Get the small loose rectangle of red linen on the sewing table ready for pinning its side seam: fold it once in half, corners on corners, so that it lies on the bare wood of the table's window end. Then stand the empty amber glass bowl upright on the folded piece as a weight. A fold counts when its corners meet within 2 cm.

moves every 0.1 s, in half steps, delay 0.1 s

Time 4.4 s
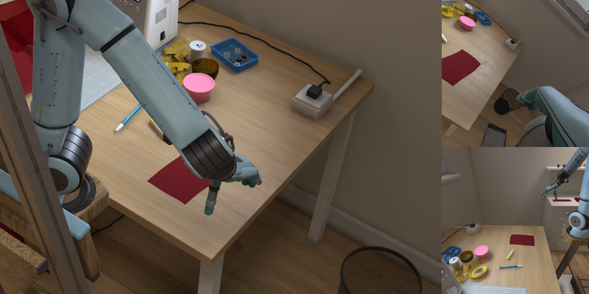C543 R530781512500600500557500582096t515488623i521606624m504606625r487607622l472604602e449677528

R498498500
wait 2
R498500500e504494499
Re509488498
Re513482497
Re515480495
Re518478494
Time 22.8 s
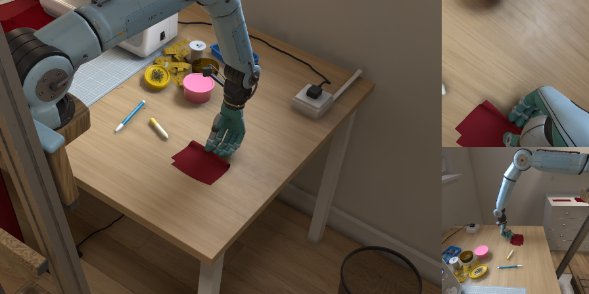C543 R527841613454565439539576552018t515530625i521564625m504564625r488564622l472566609e509703596

R499456520522482487500
R486454507526480484500
R477456501529478480500
R469462493529476480500
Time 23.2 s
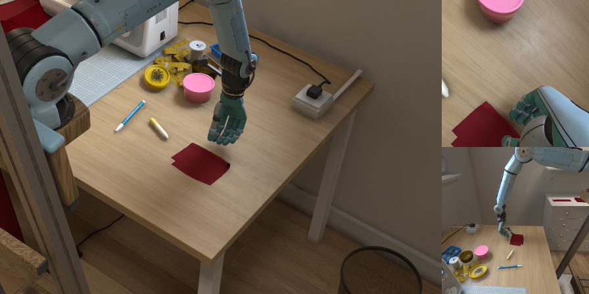C543 R527834616466575444539566564027t515526625i521568625m504568625r488568622l472570609e508694595

R461468489529474480500
R456476486529474480500
R453484483529476480500
R449492482529476480500
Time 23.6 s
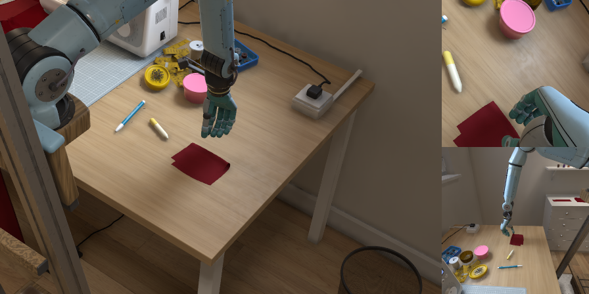C543 R522830615483587454535549580027t515526625i521568625m504568625r488568622l472570609e506682592

R445498479529476480500
R443502479529476480500
R442504476531476481500
R446506477531474481500
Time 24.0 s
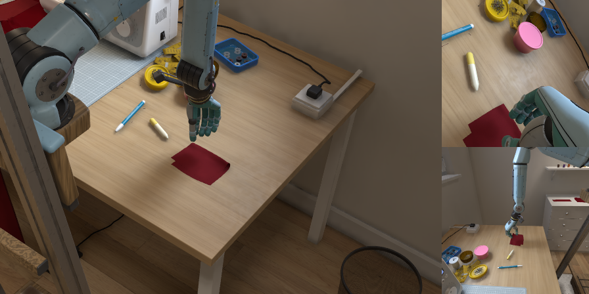C543 R514830612500595469527530591027t515526625i521568625m504568625r488568622l472570609e505678592

R452510477529474480500
R457520474529476482500
R461528473526478484500e526566502
R469532474524482485500e529574499
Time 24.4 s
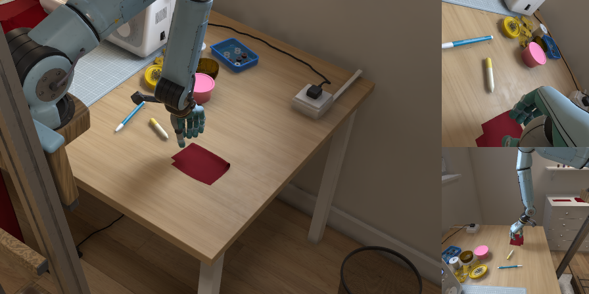C543 R506833609514598487515511598027t515526625i521568625m504568625r488568622l472570609e506683593

R478528480519486488500
R487518487
R494508492505496497500
hold
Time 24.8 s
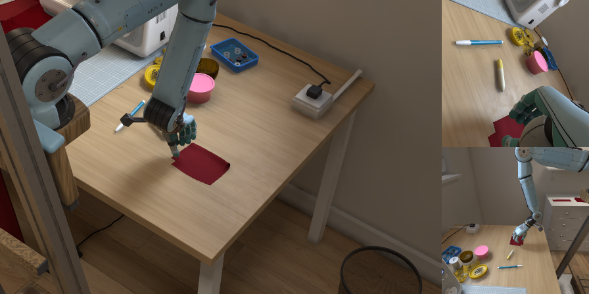C543 R503837606521598498508500600027t515526625i521568625m504568625r488568622l472570609e510693593

hold
R500498500
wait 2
R500514498504510493500
R503528497508518485500
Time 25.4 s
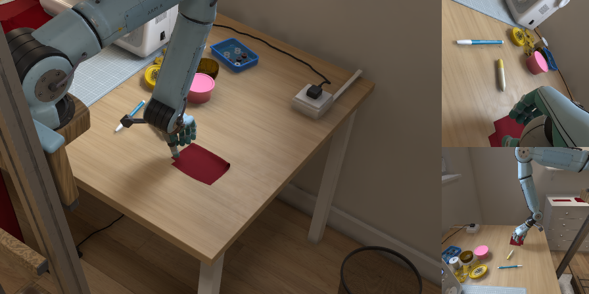C543 R503837606521598498508500600027t515526625i521568625m504568625r488568622l472570609e510694593

R501536496508518483500
R503532497508514485500
R500528498
R499524498
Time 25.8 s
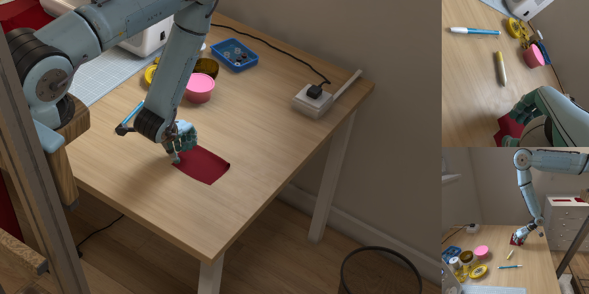C543 R504843606529596500517495598027t515526625i521568625m504568625r488568622l472570609e509703596

R498516500
hold
hold
hold
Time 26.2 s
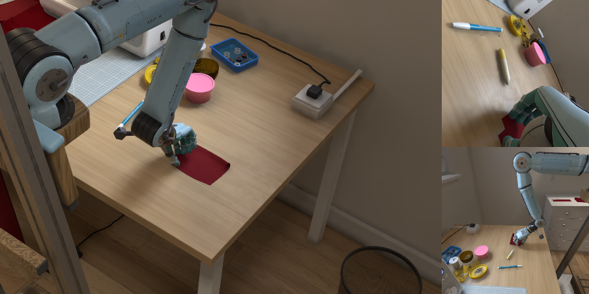C543 R504845606530595500518494598028t514526624i521568625m504568625r488568622l472570609e509707597

R502504500496500501500
R502504500491500502500t502500500
R500504500491500502500
Rt502500500
hold
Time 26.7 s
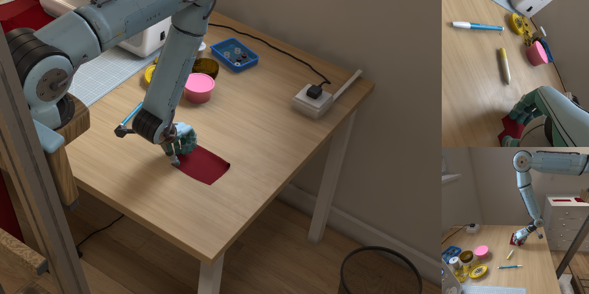C543 R504845606529596497518498598027t515525624i521567625m504568625r488568622l472570609e507705598

Rt499500500
Rt499500500
Rt499502500i500500501m500498500r500498500l500498500
R499502494502500499500t500505500i500497500m500495500r500495500l500495500
R498502491506500499500t500505500i500496500r500495500l500495500
R498502489507500497500t500505500i500495500m500495500r500495500l501495500
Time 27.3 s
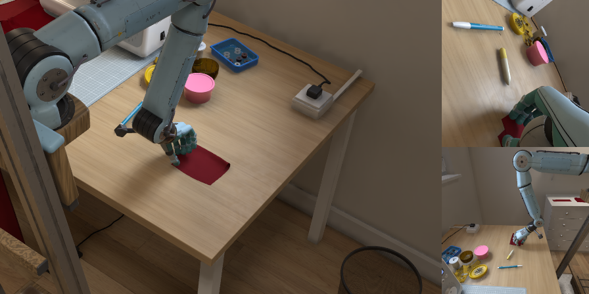C543 R504845606529596497518498598024t515527624i521567625m504566625r488566622l472568609e508705598

R498502489504500499500t500504500
R498502489502500499500t501500500i500499500m500499500r500497500l500497500
R500502490502500499500t502513496i500493498m500496499r500495500l500495500
Rt503523491i500487495m500493497
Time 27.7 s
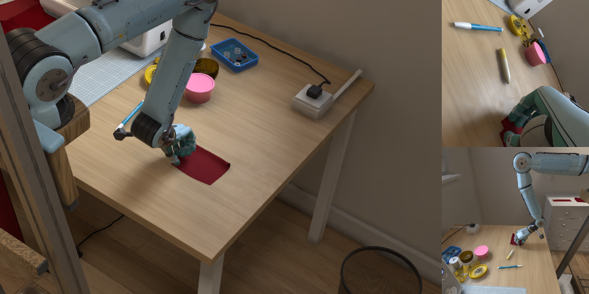C543 R504845605530595500518494598014t515533624i521563625m504561625r488561622l473563609e509707597

R499500496502500500500i500488496
Rt501508497i500495499m500497499r500498500
R498498500t500496502i500500501m500501501l500499500
Rt499490504i500502501m500503502r500498500l500498500
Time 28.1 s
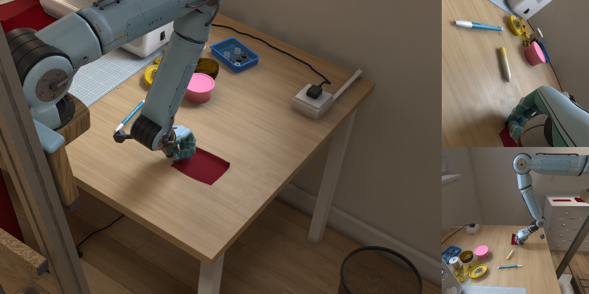C543 R504846604530595501518493598000t516549619i521556623m504555623r488557622l473559609e510708596

Rm500502502r500498500l500498500
Rl500498500
R498496500500502500500t500497501l500499500
R498476500500506502500t500487504i500513504m500511503r499512503l498511502
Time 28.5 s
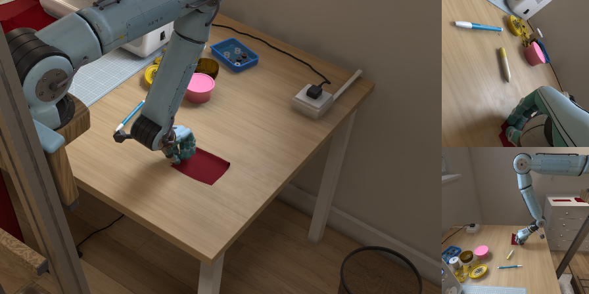C543 R504845604530595501518493598002t515540622i521556624m504557625r488554622l472556609e510708596

R500454500501512504500t500467504i500531504m499533503r499531504l497528501
R503438503503520507500t500458501i500539501m500545500r500543501l499541494
R507434506504528511500t500463496i500533496l502529493
R508438508505534513500t500479496i500518496m500517497r501517498l501517494
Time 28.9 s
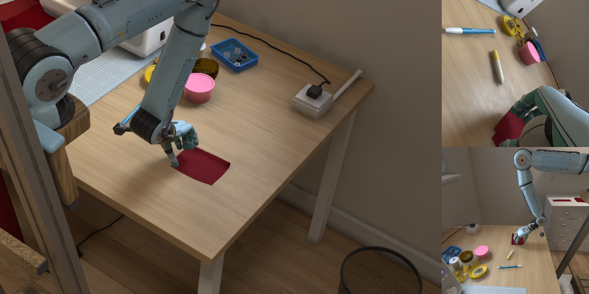C543 R504840604528596500524493597064t515509627i521588628m504589629r487585626l469585610e510702595

R510442511505536513500r500511497l501509496
R508452510505532513500m500502499
R504462509504526511500
R503476503503516507500
